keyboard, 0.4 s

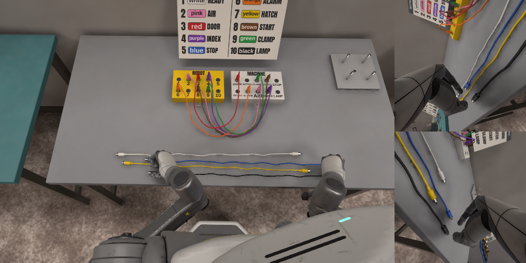R 504 985 264, 63 77 0, 1 -1 100, 9, tips 16 32 134, 17 69 135, 7 47 81, -11 43 71. L -161 984 275, -64 77 -6, 10 0 -99, 10, tips 16 -32 134, 16 -69 135, 7 -47 80, -11 -43 71. Base. Camera 1040, 0 92 40, 100 0 0

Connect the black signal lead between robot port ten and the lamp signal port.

R> d1 f30 e1 l13 x1 L> f29 k1 e5 j13
